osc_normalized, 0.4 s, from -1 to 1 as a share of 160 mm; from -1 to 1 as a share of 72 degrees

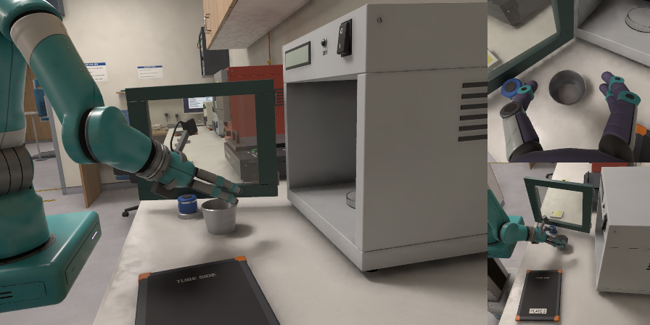R 450 -84 83, 69 48 -55, 57 -82 0, 89, tips 0 -52 122, 10 52 123, -10 52 123. Camera 409 -660 251, 17 96 -21, 98 -18 -6

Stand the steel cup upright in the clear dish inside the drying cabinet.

[0.018, 0.023, -0.079, 0.001, 0.002, -0.002, -0.51, 0.000, 0.046, 0.006, 0.000, -0.031, 0.008, 0.000, -0.031, 0.008]
